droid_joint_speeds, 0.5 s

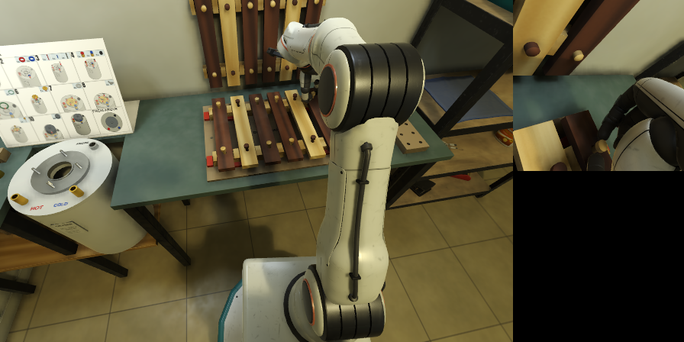R joints -2 28 86 -61 60 55, 747 -91 48, -5 -13 -99, 69 -72 6, 11, tips 24 44 154, 25 89 157, 9 63 97, -14 59 85, -31 56 78. Torso joints 367. Camera 15 154 603, 58 -2 -82, -3 -100 0

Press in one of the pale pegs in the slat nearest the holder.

[0.00, -0.07, -0.13, 0.05, 0.17, -0.23, 0.92, 0.000, 0.000, 0.000, 0.000, 0.000, 0.000, 0.000, -0.001, 0.010, 0.000, -0.002, 0.011, 0.000, 0.000, 0.005, 0.000]
